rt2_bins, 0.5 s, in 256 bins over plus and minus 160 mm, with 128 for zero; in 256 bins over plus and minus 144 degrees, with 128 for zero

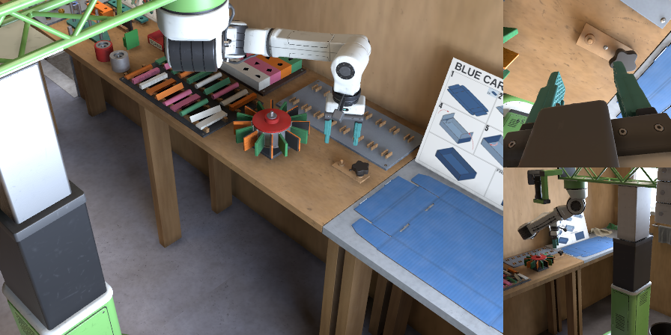R 690 -124 101, 0 1 -100, 59 -80 -1, 62. Base. Camera -415 -911 1161, 53 54 -65, 70 -71 -1

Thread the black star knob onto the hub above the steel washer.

0 137 89 96 128 128 127 86 128 128 128
